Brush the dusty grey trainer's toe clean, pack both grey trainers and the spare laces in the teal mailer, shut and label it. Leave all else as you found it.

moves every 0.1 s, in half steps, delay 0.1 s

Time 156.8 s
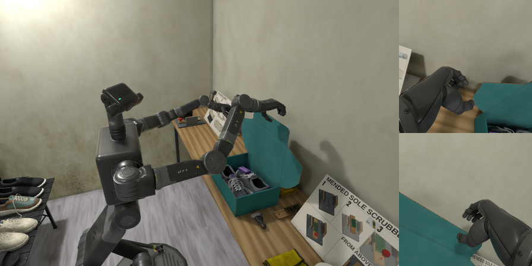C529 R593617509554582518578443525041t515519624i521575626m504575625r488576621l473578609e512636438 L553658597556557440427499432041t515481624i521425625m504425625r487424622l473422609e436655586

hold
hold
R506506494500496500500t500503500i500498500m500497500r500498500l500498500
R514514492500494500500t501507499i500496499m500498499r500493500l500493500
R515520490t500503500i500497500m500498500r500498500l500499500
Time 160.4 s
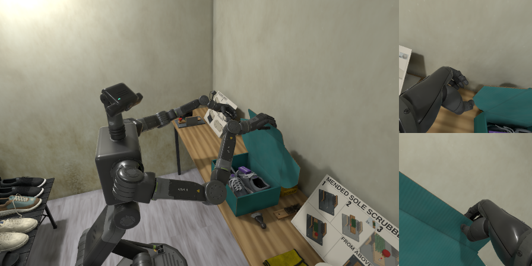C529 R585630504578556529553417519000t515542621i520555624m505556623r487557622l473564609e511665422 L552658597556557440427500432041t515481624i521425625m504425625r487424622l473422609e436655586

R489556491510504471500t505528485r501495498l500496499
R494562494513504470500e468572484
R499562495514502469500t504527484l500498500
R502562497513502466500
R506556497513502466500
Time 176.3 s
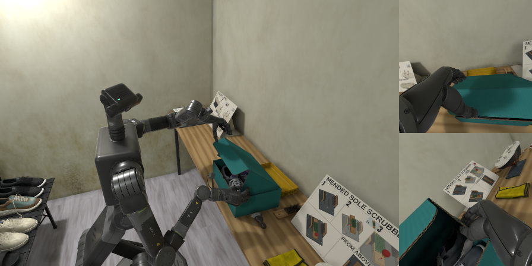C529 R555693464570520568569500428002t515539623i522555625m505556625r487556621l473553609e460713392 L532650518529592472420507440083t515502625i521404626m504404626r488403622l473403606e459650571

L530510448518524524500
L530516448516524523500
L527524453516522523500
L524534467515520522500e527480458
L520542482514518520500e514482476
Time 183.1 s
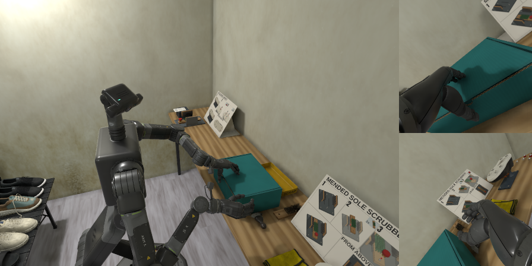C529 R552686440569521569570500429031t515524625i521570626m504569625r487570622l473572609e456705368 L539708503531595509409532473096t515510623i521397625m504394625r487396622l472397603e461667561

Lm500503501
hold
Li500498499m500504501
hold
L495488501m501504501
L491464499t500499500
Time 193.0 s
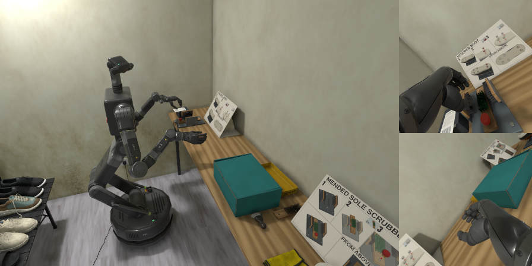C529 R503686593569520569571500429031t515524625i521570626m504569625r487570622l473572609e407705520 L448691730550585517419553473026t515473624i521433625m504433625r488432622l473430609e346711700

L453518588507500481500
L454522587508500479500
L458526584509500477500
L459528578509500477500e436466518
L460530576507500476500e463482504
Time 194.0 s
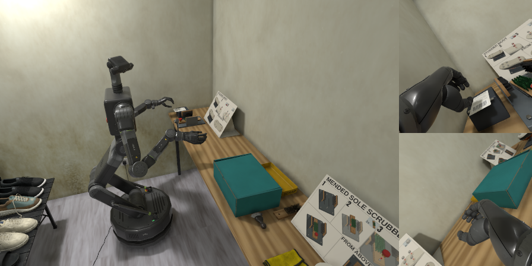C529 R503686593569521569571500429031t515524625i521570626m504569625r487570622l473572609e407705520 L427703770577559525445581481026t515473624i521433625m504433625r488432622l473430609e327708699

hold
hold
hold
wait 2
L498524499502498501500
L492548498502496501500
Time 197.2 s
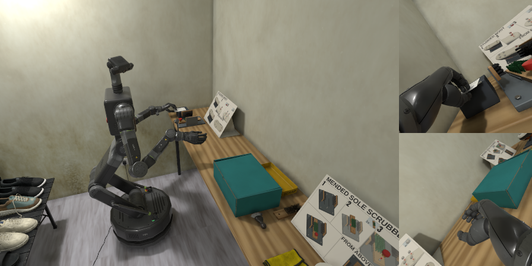C529 R503686593569521569571500429031t515524625i521570626m504569625r487570622l473572609e407705520 L434719773576559528445581480007t515461624i521440625m504439626r487443622l472447610e340713695

Lt500498500m500501500l500498500
Lt500495498i500503499m500503499l500496500
Lt501492497i500505499r501503499
Lt501491497i499506499m500505498l500499500
Lt501492497m500506498
Lt501492497i499506498r500504498
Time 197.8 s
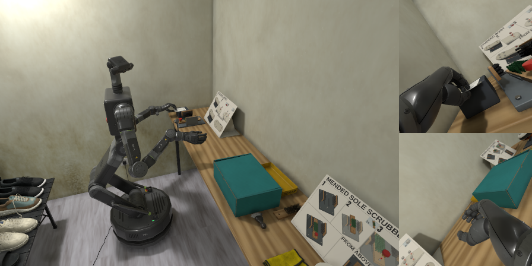C529 R503686593569520569571500429031t515524625i521570626m504569625r487570622l473572609e407705520 L434719773576559528445581480002t516457623i521441625m504440626r488443622l473444609e340713695

Lt501491497i500507498m500506498
L500502500t501491497
L492498498
L482490494i500507497m501506497
L473482491
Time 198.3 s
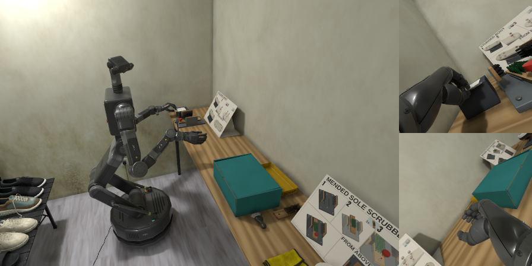C529 R503686593569521569571500429031t515524625i521570626m504569625r487570622l473572609e407705520 L434718773576559528445581480000t515455623i521441625m504440626r487443622l473444609e339713695

L467474490i499508498m500506498l500501500e456492500
L469460489500500504500e445482514
L481446493498500508500t501491496i499506498m500502499r501500500
L490434494496500511500
L495430493495500513500
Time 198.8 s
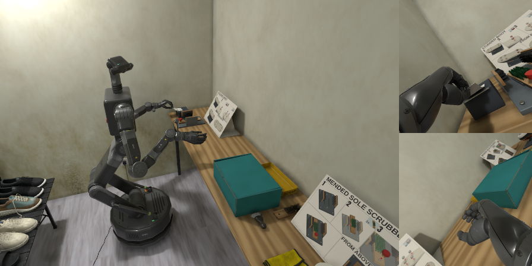C529 R502686593569520569571500429031t515524625i521570626m504569625r487570622l473572609e407705520 L426709771573562527441578479000t515455623i520444625m504444624r488446620l473445609e328709697

L505430484496500511500t501491497i500506498m500503499l500501500
L516434472495500509500
L534446453e514502508
L548456438e544530484
L561464427e562542473
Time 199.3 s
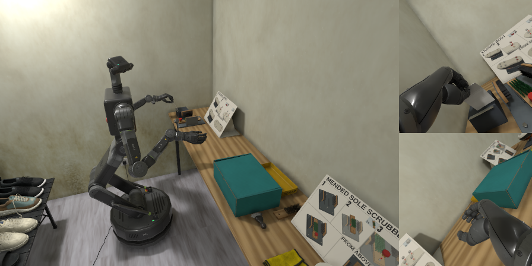C529 R502686593569520569571500429031t515524625i521570626m504569625r487570622l473572609e407705520 L430693763568569525435572476000t515455623i521443625m504443624r488445621l473446609e319700707

L567466421e574544469
L568470419500502500500e583542465
L568470419
L568470419
L569468417501502498500
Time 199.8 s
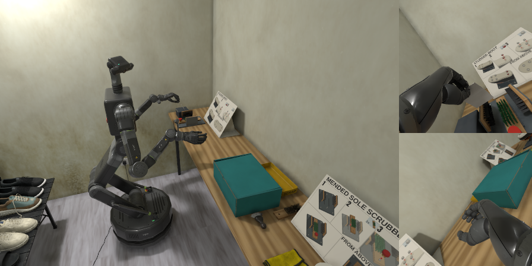C529 R503686593569521569571500429031t515524625i521570626m504569625r487570622l473572609e407705520 L447685742568569525435573477000t515455623i521443625m504443624r488445621l473446609e339711699

L568468419
L570470420i500507497m500503499
L568470419e572502475
L568468419501502498500e557492501
L567468421e553486517
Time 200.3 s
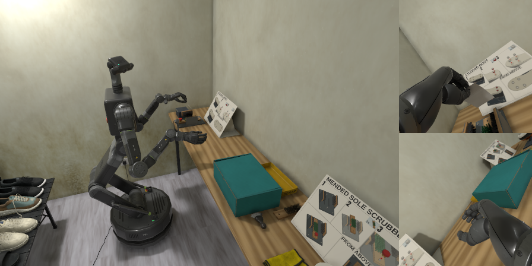C529 R503686592569521569571500429031t515524625i521570626m504569625r487570622l473572609e407705520 L466676720569568525436573477000t515455623i521444624m504443625r488445621l473446609e361715689

L562472425e553484520
L539482453e533488515
Le510496506
hold
hold
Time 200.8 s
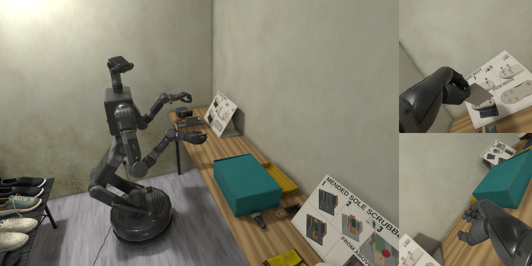C529 R503686592569521569571500429031t515524625i521570626m504569625r487570622l473572609e407705520 L476672708570568524436574478000t515455623i521444624m504443625r488445621l473446609e371712692

hold
hold
L498500503
hold
hold
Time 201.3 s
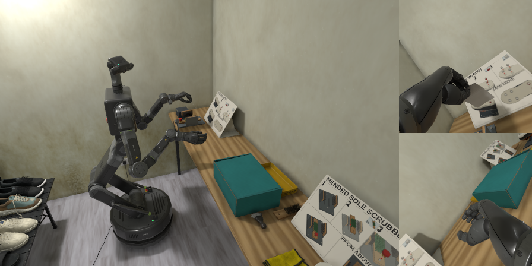C529 R503686592569521569571500429031t515524625i521570626m504569625r487570622l473572609e407705520 L476672708570568524436574478000t515455623i521444624m504443625r488445621l473446609e371712692

hold
B500499500
B500496500
B500491500
L501500498t500492497i499507498 B500485500
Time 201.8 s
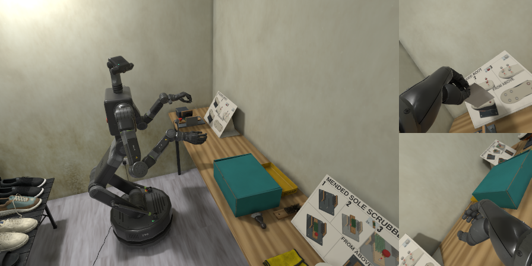C529 R503686592569521569571500429031t515524625i521570626m504569625r487570622l473572609e407705519 L476672707570568524436574478000t515455623i521444624m504443625r488445621l473446609e371712692

B500480500
B499475500
B499471499
B499467499
B500462500
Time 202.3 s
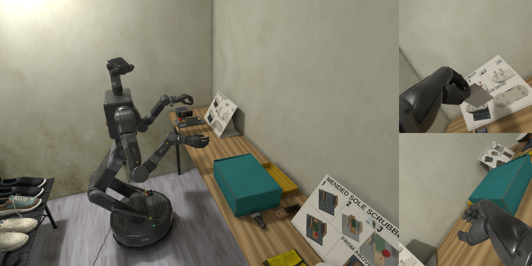C529 R507686579569521569571500429031t515524625i521570626m504569625r487570622l473572609e411705508 L480672695570568524436574478000t515455623i521444625m504444625r488445621l473446609e375712681

B500459500
B499455499
B499451499
B499447499
B499444500
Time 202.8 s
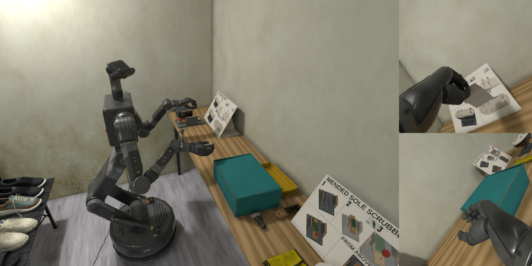C529 R515686556569521569571500429031t515524625i521570626m504569625r487570622l473572609e418705486 L488672671570568524436574478000t515455623i521444625m504444625r488445621l473446609e382712658

B499441500
B499439499
B499436499
B499435499
L501498498 B499433499
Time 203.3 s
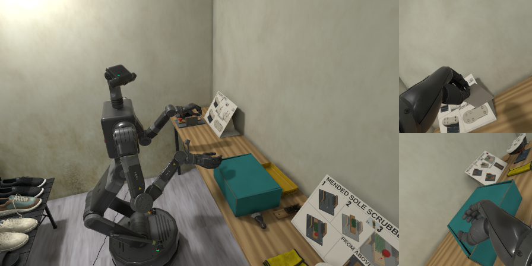C529 R525686523569521569570500429031t515524625i521570626m504569625r487570622l473572609e427705454 L498672639570568524436574478000t515455623i521444625m504444625r488445621l473446609e392712627

B499432499
Li500508497 B499432499
B499431499
B499432499
B499431499
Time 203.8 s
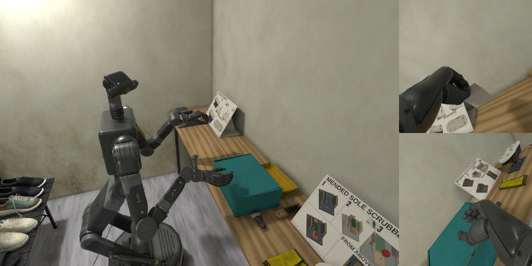C529 R536686486570521569570500429031t515524625i521570626m504569625r487570622l473572609e438705419 L510672602570568524436574479000t515455623i521444625m504444625r488445621l473446609e404712591

B499433499
B499432500
B499434500
B499436499
B499438499
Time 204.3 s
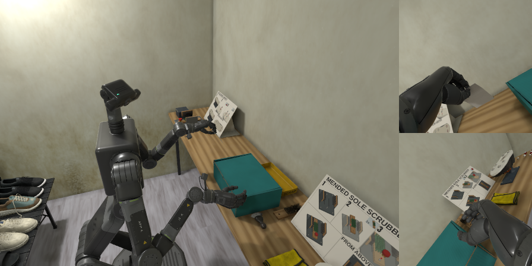C529 R547686450570521569570500429031t515524625i521570626m504569625r487570622l473572609e449705383 L521672566570568523436574479000t515455623i521444625m504444625r488445621l473446609e415712555

B499441499
B499443499
B499446499
B500450500
B500453500
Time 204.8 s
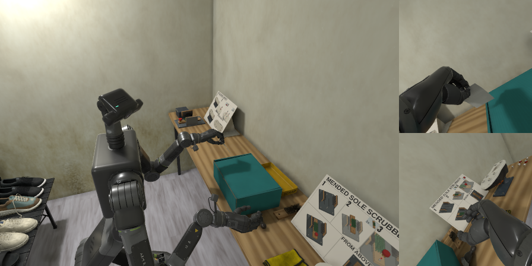C529 R556686420570520568570500428031t515524625i521570626m504569625r487570622l473572609e458705352 L531672536570568523436574479000t515455623i521444625m504444625r488445621l473446609e425712524

B499457500
B499460499
B499465499
B500470499
B500475500
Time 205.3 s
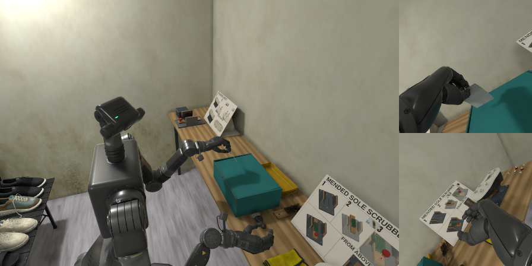C529 R563686397570520568570500428031t515524625i521570626m504569625r487570622l473572609e466705327 L538672513570568523436574479000t515455623i521444625m504444625r488445621l473446609e433712499

B500479500
B499484500
B500489500
B500493500
hold
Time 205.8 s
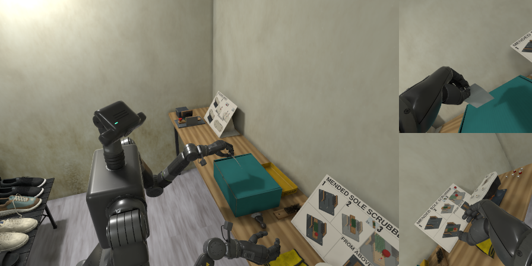C529 R566686389570520568570500428031t515524625i521570626m504569625r487570622l473572609e469705319 L540672505570568523436574479000t515455623i521444625m504444625r488445621l473446609e435712492

hold
hold
L534504506499502497500
L568510510501504494500
L579514511501504494500
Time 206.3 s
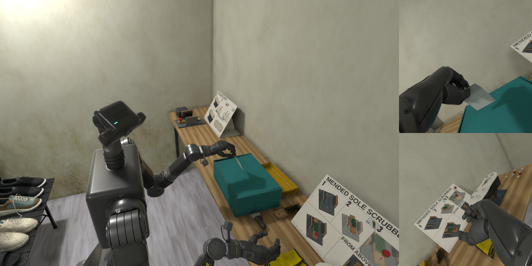C529 R565686389570521568570500428031t515524625i521570626m504569625r487570622l473572609e468705319 L547673507572566522437575480000t515455623i521444625m504444625r488445621l473446609e439711492

L572518512500504496500e532486509
L553526512e518488513
L533534510501500498500e504494514
L511536504e486504504
L492538498
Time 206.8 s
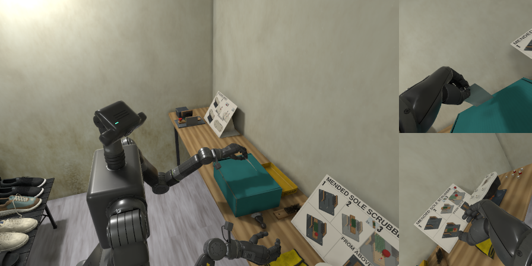C529 R566686390570521568570500428031t515524625i521570626m504569625r487570622l473572609e468705319 L560681509573565522438576482000t515455623i521445625m504444625r488445621l473446609e442709494

L481536496
L478536494
L478534494
L476536493
L478536494
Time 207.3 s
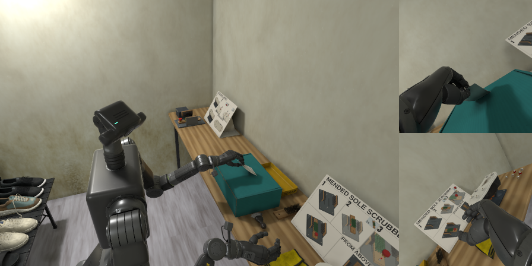C529 R566686389570521568570500428031t515524625i521570626m504569625r487570622l473572609e468705319 L554691507573564522438576482000t515455623i521445625m504444625r488445621l473446609e434713490

L480536495
L483534497499500502500
L488532497499500506500t500494498i499506498m500502500
L497518501495500516500t500498499i500502499m500501500
L507504504492500525500t500501500i500499500m500499500
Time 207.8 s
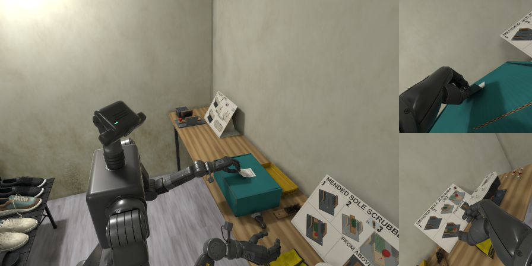C529 R565686389570521568570500428031t515524625i521570626m504569625r487570622l473572609e468705319 L550699506570569520434573480000t515456624i521445625m504443625r488445621l473446609e429714488

L513494505491500532500t500501500i500498500r500498500l500498500
L515494506490500533500t500502500i500498500m500498500r500497500l500497500
L515496506489500535500t500503500i500497500m500497500r500497500l500496500
L516498505491500536500t499509500i500494500m500494500r500494500l500493500
L516500505491500536500t499519501i500489501m500489500r500489501l500491500
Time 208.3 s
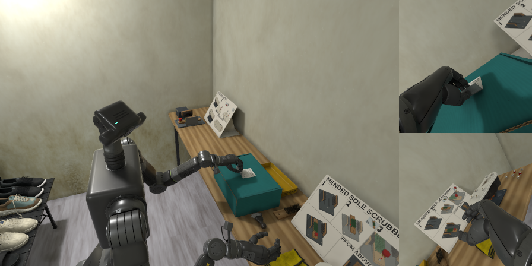C529 R566686389570521568570500428031t515524625i521570626m504569625r487570622l473572609e468705319 L553699507549586514417551475001t516457623i521441625m504440625r488442621l473442609e440709496

L515500506488500537500t499514501i500497500m500498500r499497501l500495500
L515502506488500537500t499517501i500495500m500495500r499495500l500493500
L515504506491500536500t499518500i500492500m500492500r500492500l500490500
L515506506491500536500t499519499i500490500m500490500r500490500l500490500
L513504505490500533500i500495500m500495500l500493500
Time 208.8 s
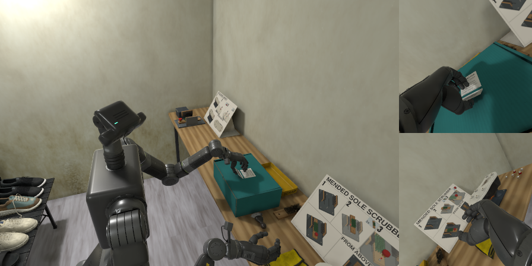C529 R566686389570521568570500428031t515524625i521570626m504569625r487570622l473572609e468705319 L556700508517598505406518472039t515482624i521429625m504429625r488429622l473428610e457699500

L510504503489500531500
L506504501491500527500t500501500
L505504499493502524500t500497501
L505504499494502522500t500495501
L503502499t500494501
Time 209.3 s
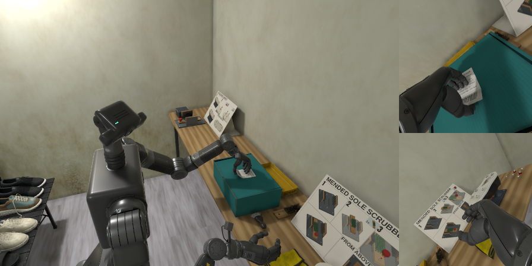C529 R566686390570521568570500428031t515524625i521570626m504569625r487570622l473572609e468705319 L557702508490599497404490472049t514490623i521426625m504426625r488425622l473424610e469688500

Lt501496501i500501500m500501500r500505500l499503500
Lt501490500i500504500m500502500l499505500
Lt502485499i500507499m500504499
L498502499500498500500i500505499m500503499
L495504497t502491499i500499500m500499500r500498500l500498500
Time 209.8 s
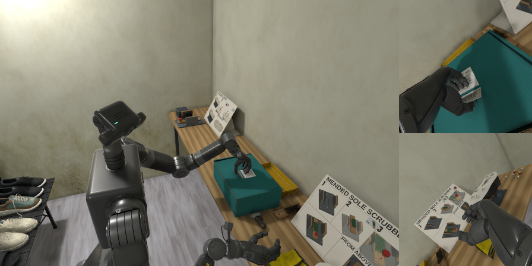C529 R565686389570520568570500428031t515524625i521570626m504569625r487570622l473572609e468705319 L557702507487599496405486472038t514483624i521432624m504429625r488430622l472428610e471686500

L494504494t501499500i500494501m500496501r500495500l500495500
L491500495500500500500t501510501i500486501m500489501r500487500l500487500
L490494494t502512501i500486501m500489501r500488500l501490500
L487486495t502513500i500485500m500489500l501493499
L482482494t503512500i500489500m501491500l500497499
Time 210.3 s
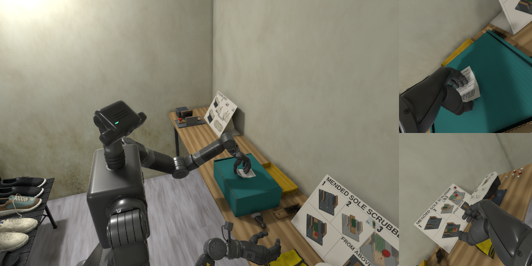C529 R566686390570521568570500428031t515524625i521570626m504569625r487570622l473572609e468705319 L555701506487599496405486472049t513484624i521419625m504421625r488417622l473416610e471687500

L470482492t502510500i500498500m501493500
L459486490t500501500i500502500m500500501
L456500488t499496500i500503500m500503500
L460512489i500502500
L475522492m500502500
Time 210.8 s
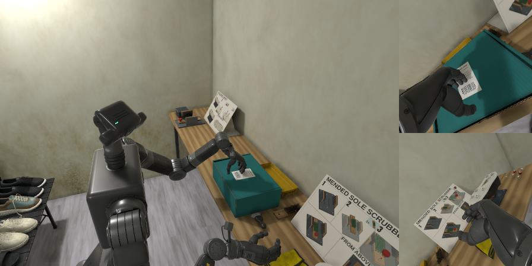C529 R566686390570521568570500428031t515524625i521570626m504569625r487570622l473572609e468705319 L546699503487599496405486472060t515491624i521416625m504416625r488416622l472414609e465692500

L489524498
L497516501
L499506502
L501496503
L509484505
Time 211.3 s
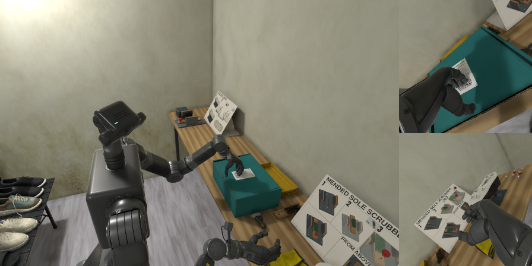C529 R566686389570521568570500428031t515524625i521570626m504569625r487570622l473572609e468705319 L544702503487599496405487472059t515490624i521417625m504417625r488416622l472414609e463694500

L537476512
L563476518
L577492522e548442514
L575506523e538444515
L547518518
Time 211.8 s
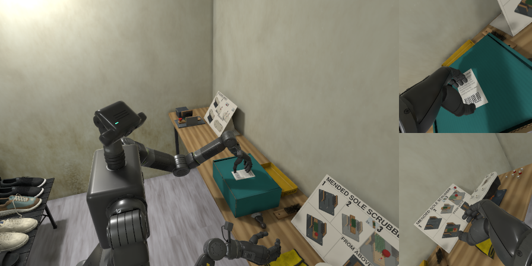C529 R566686389570521568570500428031t515524625i521570626m504569625r487570622l473572609e468705319 L558699507486599496405485472059t515490624i521416625m504417625r488416622l472414609e472685501

L519522507
L502516501
hold
hold
Lm500499500
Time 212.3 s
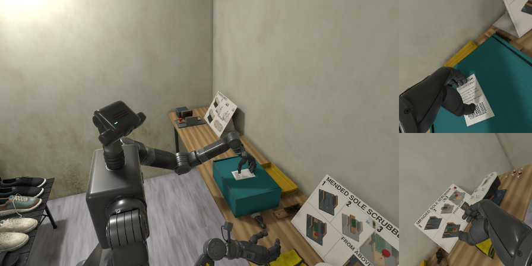C529 R565686389570521568570500428031t515524625i521570626m504569625r487570622l473572609e468705319 L563701508487599496405487472058t515490624i521418625m504417625r488416622l472414609e475681502

L497504501t500502500i500495500m500496500r500498500l500498500
L496476500t500508500i500488500m500489500r500492500l500493499
L493446500500500500500t500512500i501482500m500483500r500488500l500490498
L481428496502500492500i500489500m500490500
L464428491505500484500i500498500m500497500
L445436484507500476500l500498499
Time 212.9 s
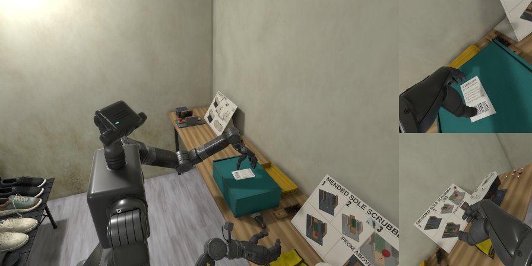C529 R566686390570521568570500428031t515524625i521570626m504569625r487570622l473572609e468705319 L561690508491600497405490472085t515501624i521401625m504402625r487404622l473405607e474680503

L431440483508500470500i500502500
L424444479510500467500m500501500
L423446478510500467500
L423448478510500467500
L428450481509500468500
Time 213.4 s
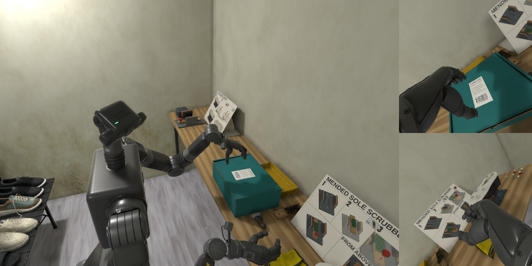C529 R566686390570521568570500428031t515524625i521570626m504569625r487570622l473572609e468705319 L546676503517598505406518472084t515502624i521404625m504404625r487404622l473405607e462690507

L454468487505500480500
hold
hold
hold
hold
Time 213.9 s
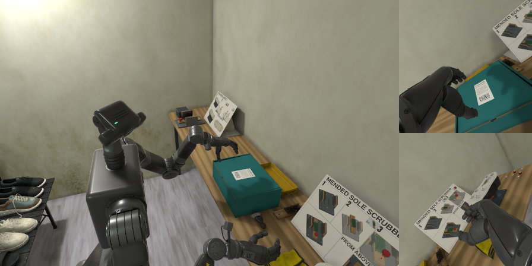C529 R566686390570521568570500428031t515524625i521570626m504569625r487570622l473572609e468705319 L536670501532594510410534473084t515502624i521404625m504404625r487404622l473405607e455695508

hold
L498498499
hold
hold
hold
